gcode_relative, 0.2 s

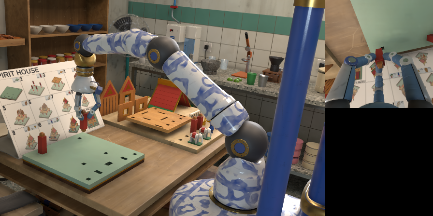R 663 -16 121, 1 -1 -100, 70 71 0, 20, tips 0 -17 146, 16 10 146, -16 9 146. Base. Camera -197 866 555, 49 -81 -30, -84 -54 8

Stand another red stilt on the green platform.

G91 G1 X7.6 Y7.3 Z-8.2 A0.0 B0.0 C0.0 S4.7
M100 (index) 0.2 -1.2 0.1
